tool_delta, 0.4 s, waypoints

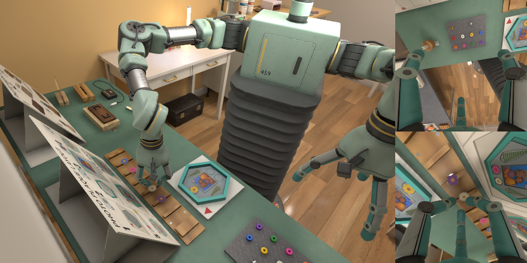R -88 594 488, 0 100 0, -94 0 35, 22, tips 0 -19 147, 17 9 146, -16 10 147. L 306 363 289, 0 100 0, -90 0 43, 142, tips 0 82 147, 71 -41 147, -71 -41 147. Base. Camera 654, 5 63 78, 100 -8 0

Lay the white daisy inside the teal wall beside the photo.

R504508531500500490499t500500500i499500500m501500500 L500500500500500500500 B500500500
